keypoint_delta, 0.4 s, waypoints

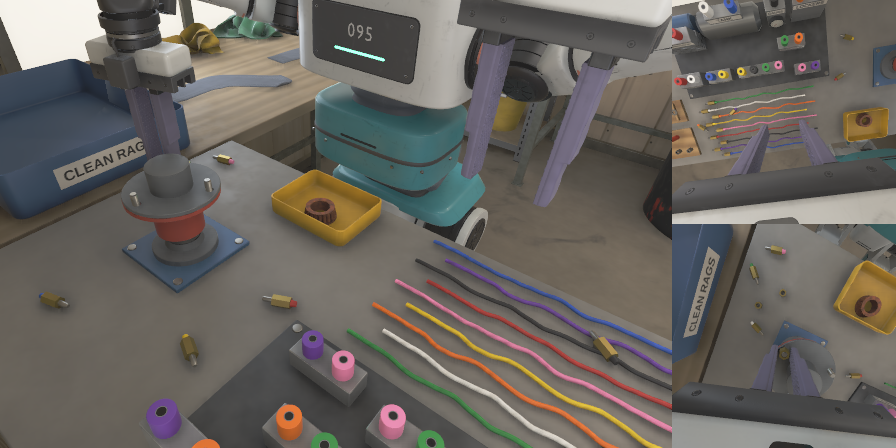R -250 342 587, 0 100 0, 93 0 -36, 23. L 157 208 338, 0 100 0, -78 0 63, 56. Base. Camera 1326, 1 62 79, 100 -2 0

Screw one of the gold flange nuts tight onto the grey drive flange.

R500500500522500493478500507 L500500500 B500500500
